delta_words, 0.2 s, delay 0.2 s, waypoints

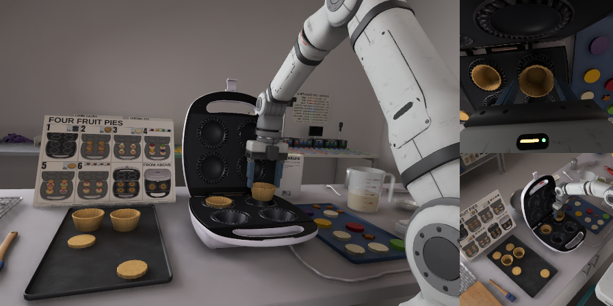R 112 205 827, -1 100 0, 96 1 29, 73. Base. Camera 327, 1 15 99, 100 -7 0

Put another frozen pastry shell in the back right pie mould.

R left 2 down 16 away 1 tipaway 1 close 4 B499500500
